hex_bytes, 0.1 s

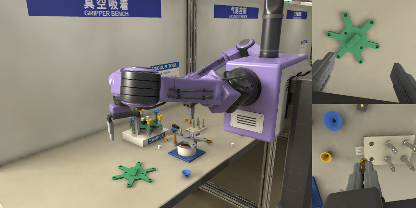R 183 486 1357, 0 100 0, 59 0 81, 8. L -131 388 908, 0 100 0, -91 0 -42, 94. Base. Camera 585, -1 29 96, 100 3 0

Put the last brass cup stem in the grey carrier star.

75272A7B3800800800FFF800800800800800800000800800800
